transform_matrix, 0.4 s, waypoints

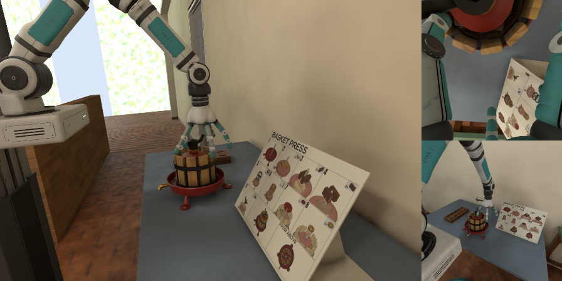R 576 -14 214, 0 0 -100, 68 -73 0, 158, tips 0 -87 147, 113 -37 129, 53 73 146, -53 73 147, -109 -35 133. Base. Camera 425 -884 470, 19 95 -26, 97 -22 -7
matrix: 0.734 0.679 0.003 0.576 0.679 -0.734 -0.002 -0.014 0.001 0.004 -1.000 0.214; gripper: 0.158; thumb: 0.000 -0.087 0.147; index: 0.113 -0.037 0.129; middle: 0.053 0.073 0.146; ring: -0.053 0.073 0.147; little: -0.109 -0.035 0.133
base: 0.000 0.000 0.000

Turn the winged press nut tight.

matrix: 0.734 0.679 -0.003 0.576 0.679 -0.734 -0.001 -0.011 -0.003 -0.001 -1.000 0.213; thumb: 0.000 -0.091 0.146; middle: 0.053 0.073 0.147; little: -0.113 -0.037 0.129
